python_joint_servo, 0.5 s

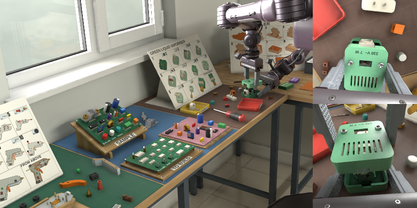R joints 61 46 -121 85 13 25 -125, 454 -67 758, 20 87 -45, 97 -23 -1, 72. L joints 79 1 -103 72 -74 -7 59, 460 -50 816, 0 0 -100, 98 -22 0, 65. Torso joints 742. Base. Camera -827 1508 1478, 75 -56 -36, -62 -78 -6
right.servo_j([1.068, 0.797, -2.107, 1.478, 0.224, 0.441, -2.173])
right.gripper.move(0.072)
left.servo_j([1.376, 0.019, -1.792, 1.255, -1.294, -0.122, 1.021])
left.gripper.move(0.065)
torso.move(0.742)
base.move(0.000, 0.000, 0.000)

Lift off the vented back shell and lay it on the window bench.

right.servo_j([1.066, 0.812, -2.113, 1.476, 0.229, 0.456, -2.179])
left.servo_j([1.414, 0.035, -1.810, 1.285, -1.289, -0.088, 0.994])
left.gripper.move(0.056)
torso.move(0.744)
